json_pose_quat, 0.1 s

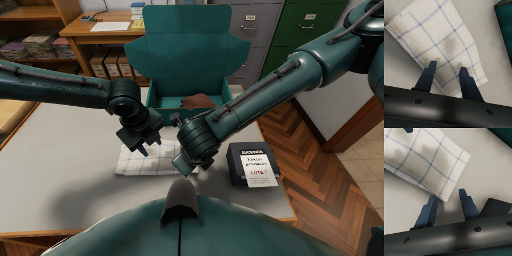R 357 -20 68, 37 2 -93, 65 -72 24, 40. L 408 105 70, 12 -6 -99, 69 -72 12, 42. Base. Head -3 49. Camera 107 -4 491, 66 -3 -75, -5 -100 0
{"right": {"position": [0.357, -0.020, 0.068], "rotation": [0.060, 0.911, 0.367, 0.177], "gripper": 0.040}, "left": {"position": [0.408, 0.105, 0.070], "rotation": [0.050, 0.925, 0.374, 0.042], "gripper": 0.042}, "base": [0.000, 0.000, 0.000], "head": [-0.050, 0.849]}

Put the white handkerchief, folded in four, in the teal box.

{"right": {"position": [0.359, -0.021, 0.067], "rotation": [0.047, 0.934, 0.296, 0.192], "gripper": 0.043}, "left": {"position": [0.419, 0.087, 0.070], "rotation": [0.040, 0.952, 0.302, 0.030], "gripper": 0.044}}
